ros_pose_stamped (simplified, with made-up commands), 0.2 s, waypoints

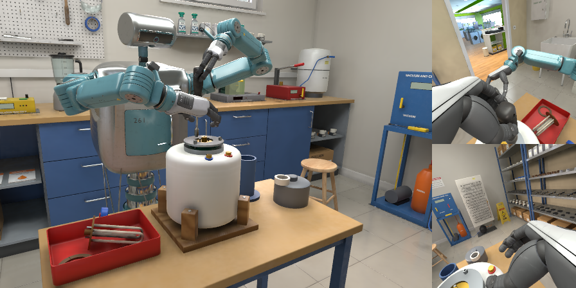R 596 -4 1091, -58 58 -57, 71 71 0, 46, tips 15 16 124, 21 77 126, 4 77 125. L 430 72 1202, -20 -50 -84, -93 37 0, 23, tips 16 -29 124, 23 -67 125, 4 -67 125. Base. Camera 1330 -410 1243, -82 51 -26, 52 85 3
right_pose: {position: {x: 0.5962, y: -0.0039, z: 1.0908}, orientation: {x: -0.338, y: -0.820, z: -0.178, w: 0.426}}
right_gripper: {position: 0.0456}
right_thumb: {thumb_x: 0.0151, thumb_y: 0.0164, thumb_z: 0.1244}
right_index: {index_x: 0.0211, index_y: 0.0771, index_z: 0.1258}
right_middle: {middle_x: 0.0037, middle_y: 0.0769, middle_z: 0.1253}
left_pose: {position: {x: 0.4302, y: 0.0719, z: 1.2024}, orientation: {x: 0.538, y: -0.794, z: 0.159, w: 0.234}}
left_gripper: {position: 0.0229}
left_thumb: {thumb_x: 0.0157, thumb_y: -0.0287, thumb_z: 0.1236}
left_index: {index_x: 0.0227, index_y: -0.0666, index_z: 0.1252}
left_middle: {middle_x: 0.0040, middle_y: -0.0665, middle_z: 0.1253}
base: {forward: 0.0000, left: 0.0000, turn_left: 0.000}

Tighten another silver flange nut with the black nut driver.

right_pose: {position: {x: 0.5960, y: -0.0039, z: 1.0907}, orientation: {x: -0.338, y: -0.820, z: -0.177, w: 0.426}}
right_gripper: {position: 0.0459}
right_thumb: {thumb_x: 0.0152, thumb_y: 0.0159, thumb_z: 0.1243}
left_pose: {position: {x: 0.4300, y: 0.0718, z: 1.2037}, orientation: {x: 0.538, y: -0.794, z: 0.158, w: 0.235}}
left_gripper: {position: 0.0078}
left_thumb: {thumb_x: 0.0239, thumb_y: -0.0775, thumb_z: 0.0936}
left_index: {index_x: 0.0203, index_y: -0.0317, index_z: 0.1072}
left_middle: {middle_x: 0.0048, middle_y: -0.0459, middle_z: 0.1157}
base: {forward: -0.0001, left: -0.0002, turn_left: 0.000}
